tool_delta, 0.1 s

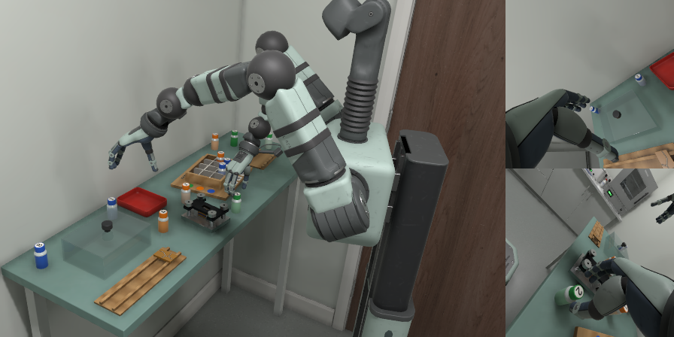R 10 743 1333, -2 100 -3, -63 -3 -77, 48, tips 13 9 104, 20 70 105, 5 69 106, -8 34 55. L -246 554 1079, 0 100 0, 99 0 -15, 81, tips 13 10 103, 18 -89 104, 3 -89 105, -11 -90 102. Base. Camera 825, 3 45 89, 100 -8 0

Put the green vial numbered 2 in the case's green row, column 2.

R499497508500500500492t500506501i500495500m500495500r500500500 L500500500
